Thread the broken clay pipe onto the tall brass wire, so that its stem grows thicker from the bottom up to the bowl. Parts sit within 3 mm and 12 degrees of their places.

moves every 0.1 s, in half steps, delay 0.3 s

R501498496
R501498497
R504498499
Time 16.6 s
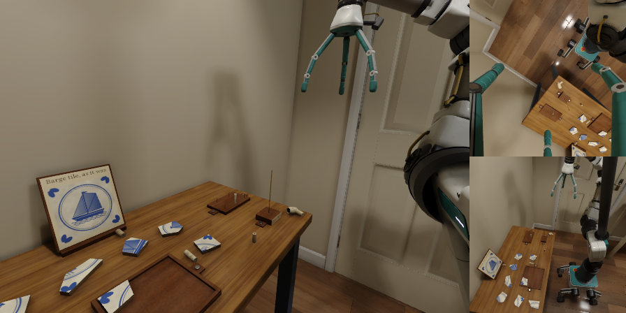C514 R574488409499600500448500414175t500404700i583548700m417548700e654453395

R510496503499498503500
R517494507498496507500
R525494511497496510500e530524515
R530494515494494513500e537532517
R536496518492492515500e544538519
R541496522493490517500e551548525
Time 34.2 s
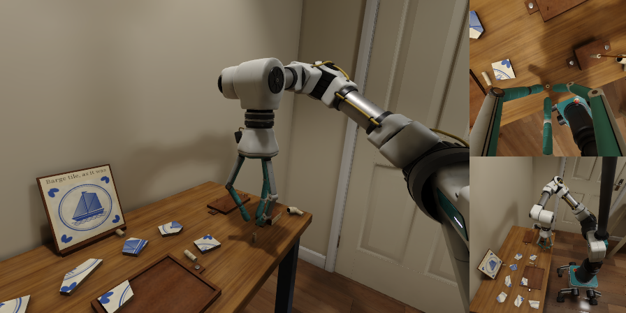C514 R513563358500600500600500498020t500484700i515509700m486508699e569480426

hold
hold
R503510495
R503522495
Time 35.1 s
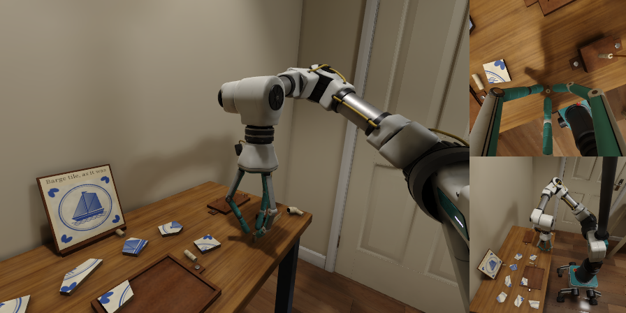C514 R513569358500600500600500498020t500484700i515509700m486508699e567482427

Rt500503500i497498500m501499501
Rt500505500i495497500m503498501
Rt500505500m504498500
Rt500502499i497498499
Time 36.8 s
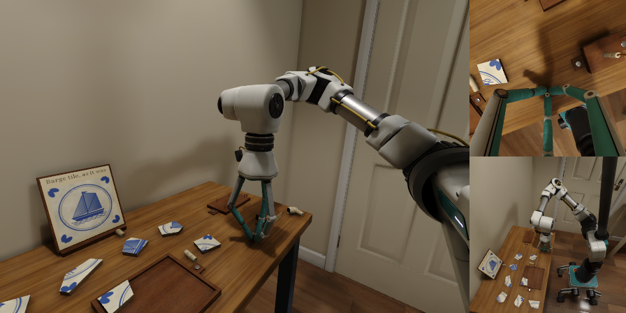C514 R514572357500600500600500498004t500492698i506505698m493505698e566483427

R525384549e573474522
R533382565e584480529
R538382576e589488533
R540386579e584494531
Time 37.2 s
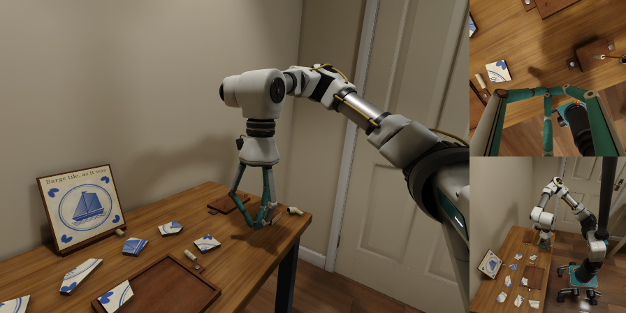C514 R514563359500600500600500498004t500492698i506504698m493505698e571481428

R541394577e579498526
R538408574e567502522
R531444561e554510522
R525480549m508493496e539516521
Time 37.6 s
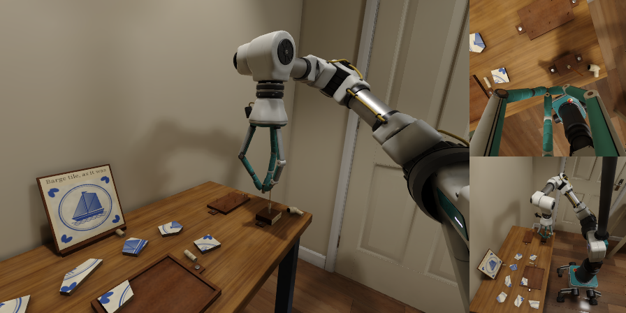C514 R520544371499600500600501498004t500492698i506504698m493505698e585477432

R516502528
hold
hold
R501498497i493493497m508495497
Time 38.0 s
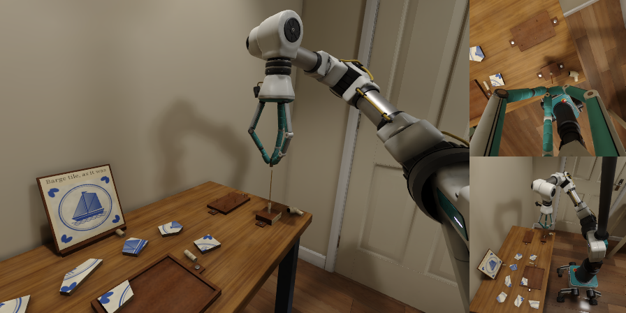C514 R525534382499600500600500498004t500491698i506504698m493505698e595478435

hold
hold
R501500497
R501504497
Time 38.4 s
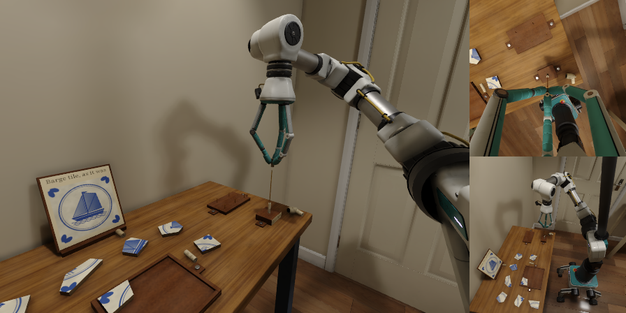C514 R526535384500600500600500498004t500491698i507504698m492504698e596479436

R499510498
R499512498
R499512498
R501510497
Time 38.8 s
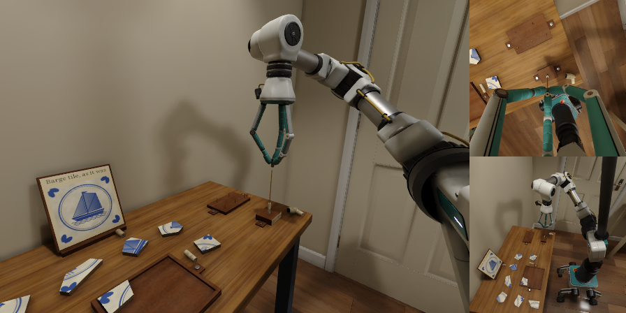C514 R526535384500600500600500498004t500491698i507504698m493504698e596479436

R501508497
R501508496
R501508496
R501508496
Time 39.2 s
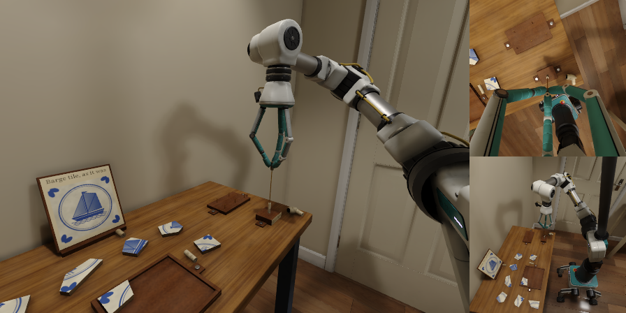C514 R526537384500600500600500498004t500491698i507504698m493504698e596480437

R501504497
hold
hold
hold
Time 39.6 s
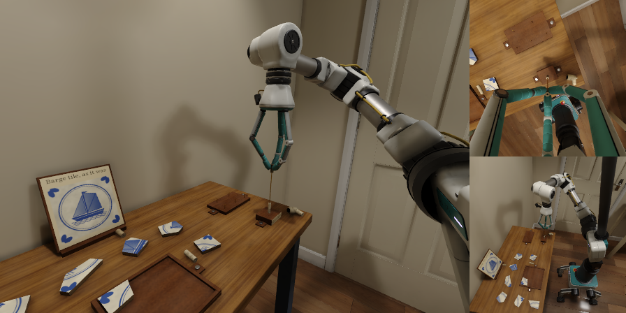C514 R526539384500600500600500498004t500491698i507504698m493504698e596480437

R499514498
R499532498
R499560498
R501580497e497530516
R501588497
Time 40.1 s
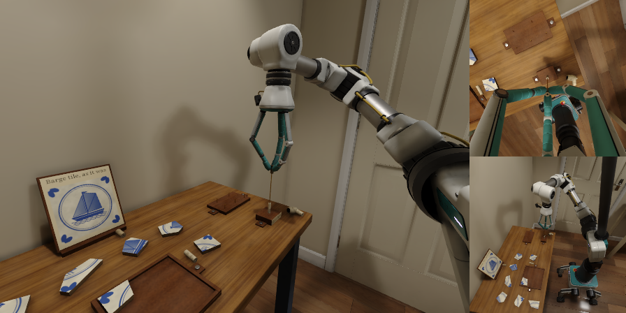C514 R526539384500600500600500498004t500491698i507504698m493504698e596481438

R501584497
R501566497
R501546497t500506498i494495497m505496498
R501524496t500502499i498498499m502499499
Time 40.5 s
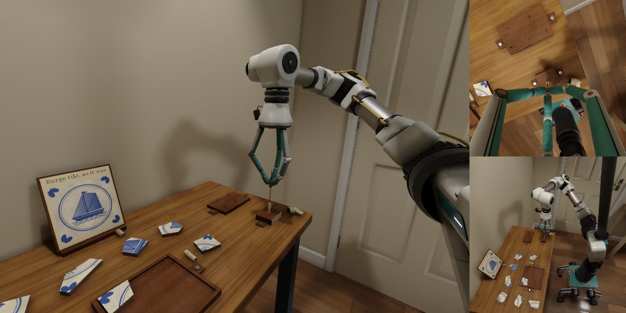C514 R526551384500600500600500498004t500491698i507504698m493504698e595485440

R501510496t500499500i501500500m499500500
Rt500499500i501501500m499501500
Rt500498500i502501500m499501500
Rt500498500i502501500m498501500
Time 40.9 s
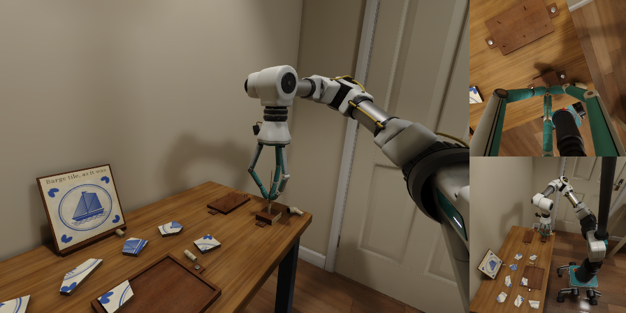C514 R526560384500600500600500498005t500491699i507504698m492505698e594488441

R501498497t500495500i505503500m496502500
Rt500495500m495502500
Rt500496501i504502501m496502501
Ri502501501
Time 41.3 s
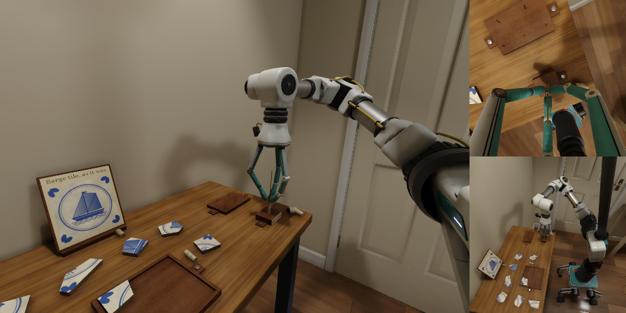C514 R526561384500600500600500498010t500488699i510505699m490506699e594488441

hold
hold
R501482497
R501462497
R499428498e511476490
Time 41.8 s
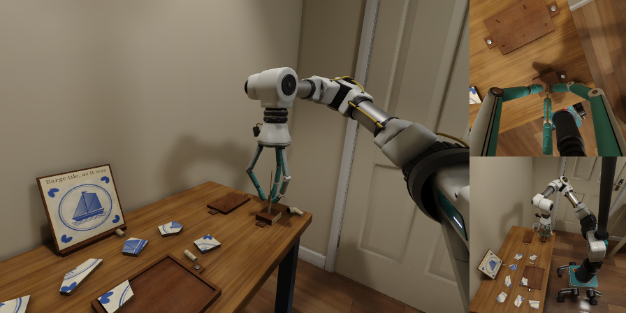C514 R526561384500600500600500498021t500483700i515508700m485508699e594488442

R499396496e511464483
R496372495e507456477
R491370486e497454472
R464414464500504500500e462460464
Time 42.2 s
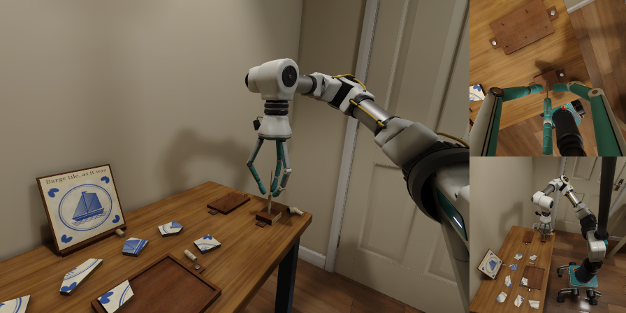C514 R526554384500600500600500498021t500483700i515508700m485508699e594487441

R435468440499510498500e428466455
R412518420501512497500
R403544413500514500500
R402554411501514502500
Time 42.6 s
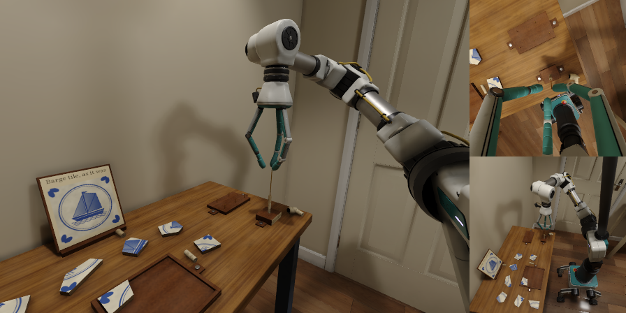C514 R523536382500600500600500497021t500483700i515508700m485508699e594479436

R402556411501514502500
R402558411501512502500e391506434
R401560409500512500500e393510428
R404558410499512503500
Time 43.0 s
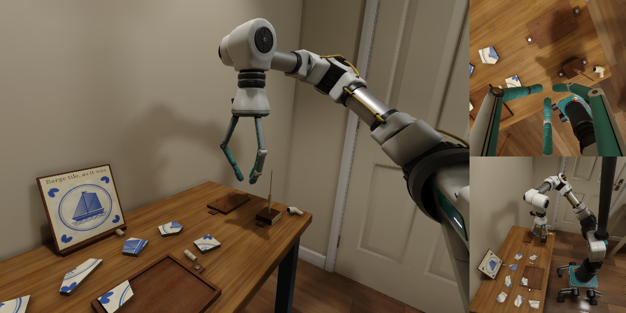C514 R508543368501600500599499490021t500483700i515508700m485508699e577475427

R405560412499514503500
R411566418499512503500
R421572428501512502500
R444572447
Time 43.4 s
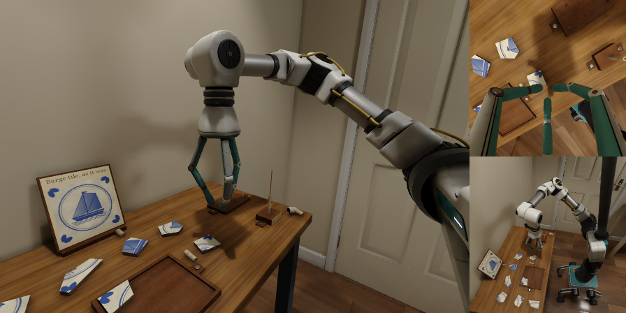C514 R492553354501600500598499483021t500483700i515508700m485508699e559476415

R468562469
R489540485
hold
hold
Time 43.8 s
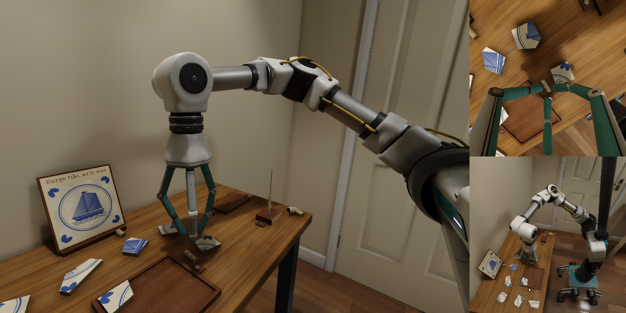C514 R479564344501600500597499477021t500483700i515508700m485508699e545481404

hold
hold
hold
R499510498500498500500
R499520498
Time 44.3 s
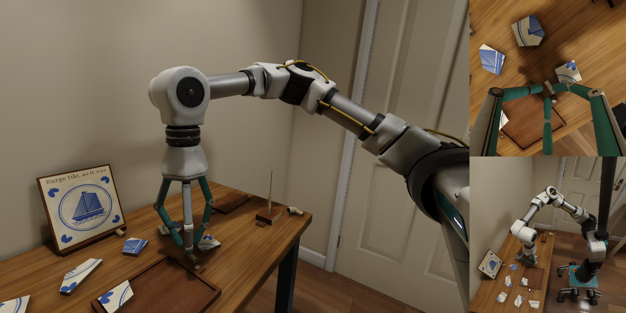C514 R478568343500600500597500477021t500483700i515508700m485508699e543484403

R499526498498498501500
R501526496
R501522496
R501518497
R501512497
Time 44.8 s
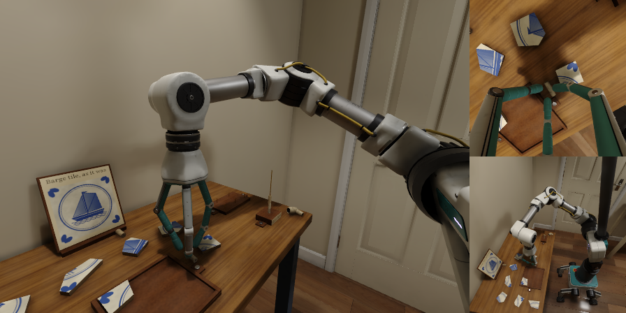C514 R478571343500600500597500477021t500483700i515508700m485508699e542485404

hold
hold
hold
hold
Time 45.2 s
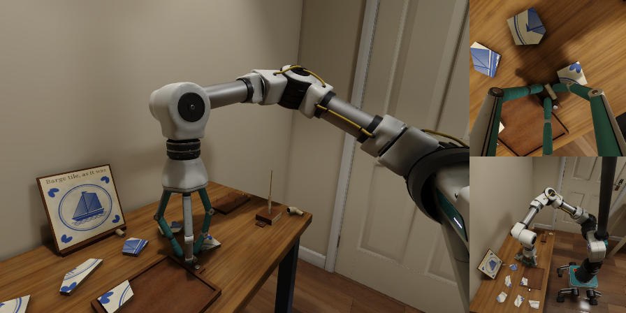C514 R478574342500600499597500478021t500483700i515508700m485508699e542487405

Rt500499500
R499500498
Ri501501500
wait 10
Rt500502499i498499499m503499499
Rt500506498i493495497m508496497
Rt500507498i492495497m509495497
R501498497
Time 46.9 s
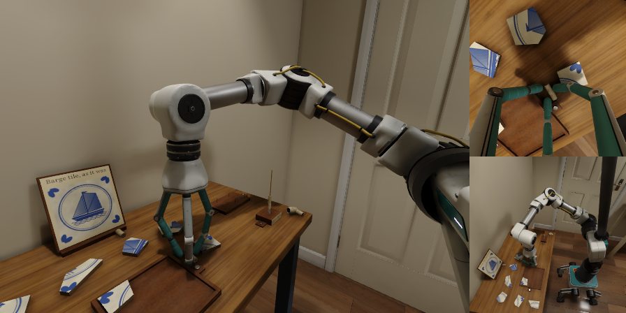C514 R478574342500600499597500478021t500483699i515509699m485508699e541487405

Ri494497499
R502500499t500503500
Rm504499499
Rt500503499i494496498
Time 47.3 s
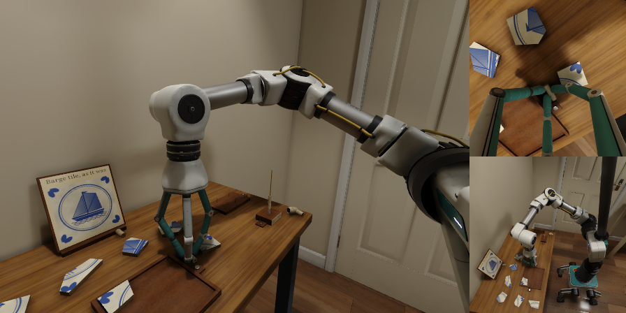C514 R478574342500600499597500478009t500488698i511506698m492504697e541487405

Rt500504499i493496498m505499499
hold
hold
hold
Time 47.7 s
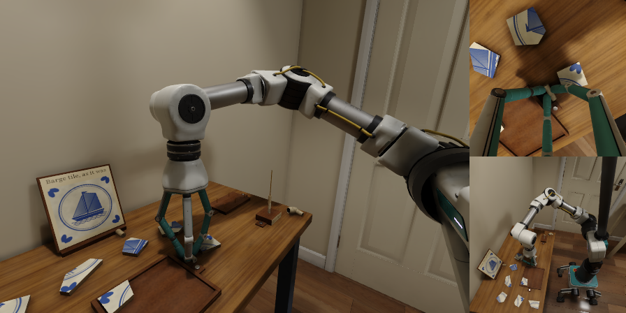C514 R478574343500600499597500478008t500489698i511506698m492503697e542487405

R501496497
R501494497
R501490497
R501488497i492495497m504499499
R501488497i493496498
Rt500501500i494496498m503500500
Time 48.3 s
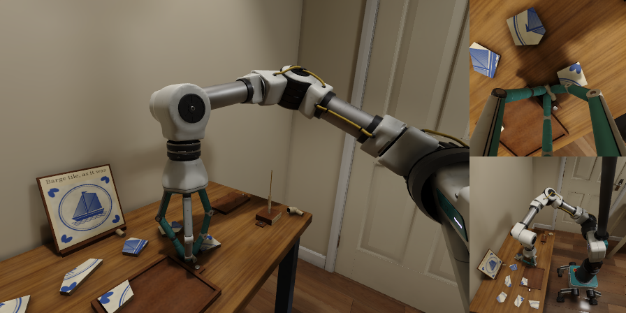C514 R478574343500600499597500478007t500490698i511506699m493502697e542487405

Ri495497499m502502500
Rt500499500i496498499m500502500
Rt500499501i497498500m499503501
Rt500498501i498499499
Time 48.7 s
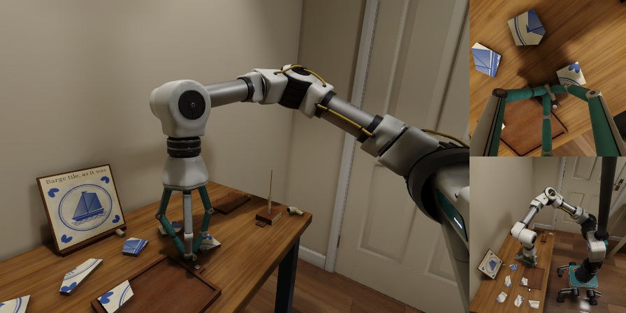C514 R478573343500600499597500478006t500491698i510506699m493501697e542486405

R506494498i499499500m499503501
R516488497t500497501i503501501m496502501
R537484498
R549488500
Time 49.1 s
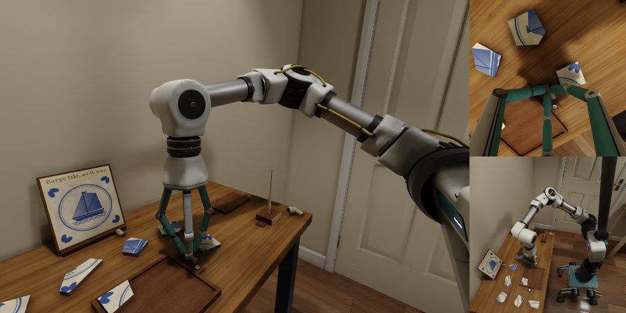C514 R478573343500600499597500478007t500489699i508505699m492504698e542486405

R540492501
hold
hold
hold
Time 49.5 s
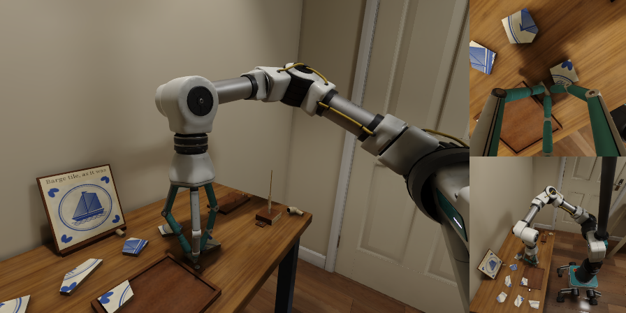C514 R483571343500600499597500478013t500487700i511506700m489506699e544485407

R490498495t500499500i501501500m499501500
R477496495t500496500i504503500m496503500
R468496494
R464496493502498499500
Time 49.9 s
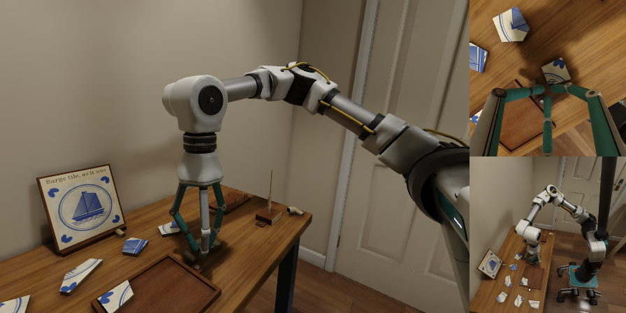C514 R485571343500600499597500478013t500487700i511506700m489506699e546484408

R470502493
R477510495
R488518496
R495520497
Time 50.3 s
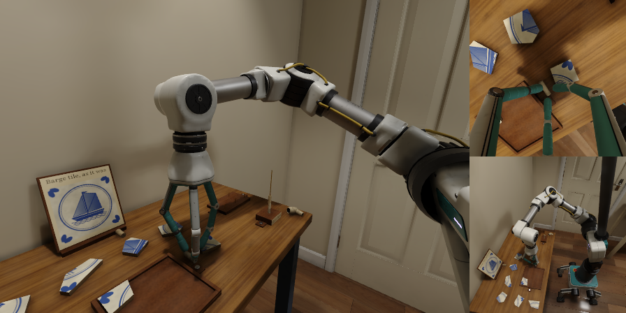C514 R480570343500600499598500478022t500483700i515509700m485509699e544485406

R499516498
hold
hold
Rt500503500i497498500m502499500
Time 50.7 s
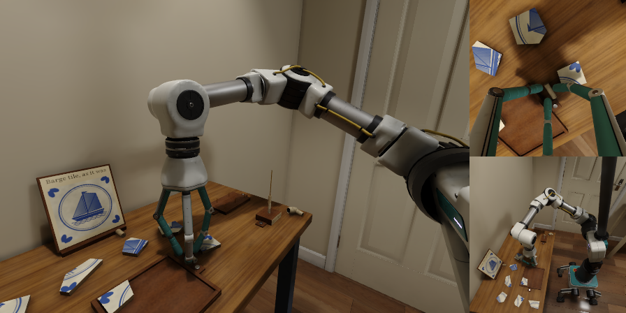C514 R478573342500600500598500478022t500483700i515509700m485509699e541487404

Rt500503499i497498499
Rt500506498i493496498m506497498
Rt500501500i499499500m502499500
Rt500502500i496498499m503498499
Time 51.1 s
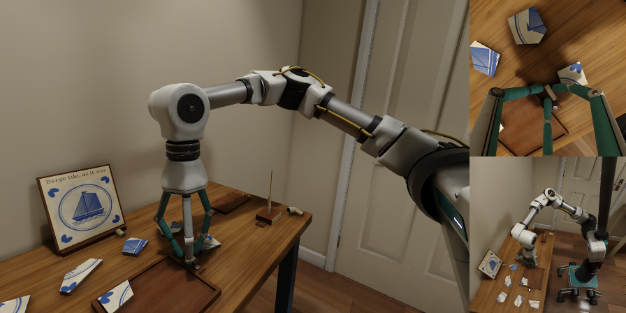C514 R478574342500600500598500478019t500485700i513508700m486508699e541487404

Rt500503499i495497498m504498499
Rt500504499i494497498
hold
hold
